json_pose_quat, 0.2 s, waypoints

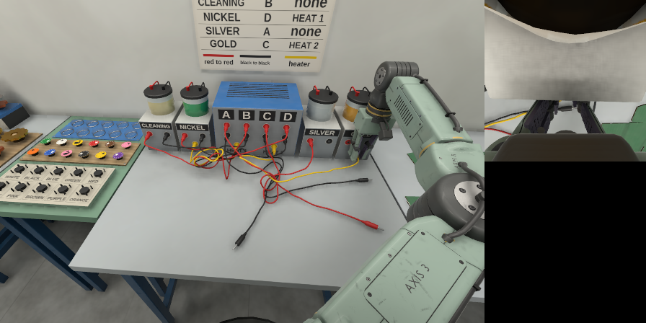R 807 -326 851, 4 0 -100, 2 -100 0, 19. Base. Camera 240 5 1300, 75 5 -66, 6 -100 0
{"arm": {"position": [0.807, -0.326, 0.851], "rotation": [0.001, 1.000, 0.009, 0.022], "gripper": 0.019}, "base": [0.000, 0.000, 0.000]}

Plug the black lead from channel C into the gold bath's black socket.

{"arm": {"position": [0.805, -0.327, 0.872], "rotation": [0.001, 1.000, 0.009, 0.023]}}
